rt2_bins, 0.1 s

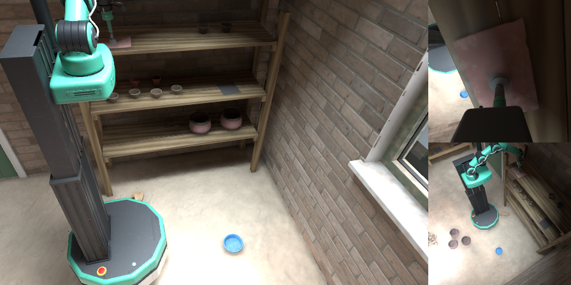R 138 579 1154, 2 6 -100, 19 98 6, 40. Camera 227 -1023 1847, 23 71 -67, 96 -26 5

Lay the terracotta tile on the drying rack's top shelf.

0 128 120 133 128 129 123 0
